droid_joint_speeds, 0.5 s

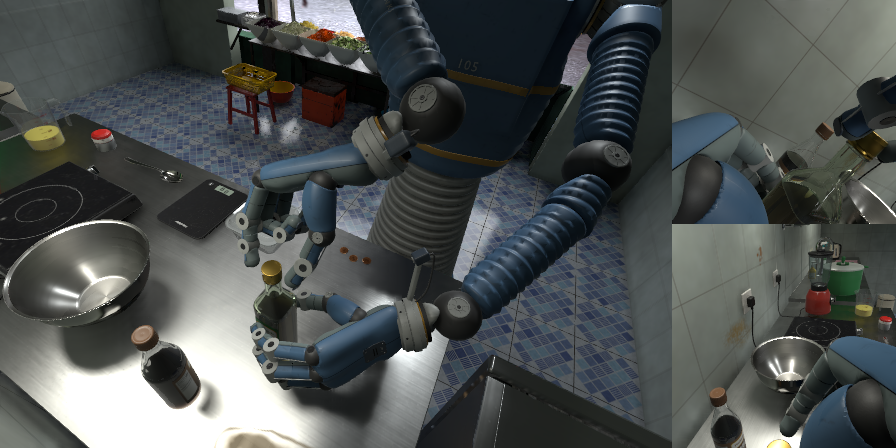R joints 107 -5 49 58 -96 -83 162, 915 -98 293, 53 0 -85, 0 -100 0, 29, tips 27 36 198, 27 113 200, 11 70 120, -19 64 107. L joints 63 9 101 35 -20 -28 -22, 921 -91 143, -6 -94 -34, -100 7 0, 55, tips 27 -37 197, 37 -118 199, 7 -118 199, -22 -117 194. Torso joints 463. Camera 1167 118 708, -64 -30 -71, -48 88 7

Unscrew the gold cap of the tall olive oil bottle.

[0.00, 0.00, 0.00, 0.00, 0.00, 0.01, -0.01, 0.90, 0.000, 0.022, 0.000, 0.002, -0.021, 0.000, 0.000, 0.000, 0.000, 0.000, 0.000, 0.000, 0.00, 0.00, 0.00, 0.00, 0.00, 0.00, 0.00, 0.74, 0.000, 0.000, 0.000, -0.002, 0.001, 0.002, 0.000, 0.000, 0.000, 0.000, 0.000, 0.000, 0.000]
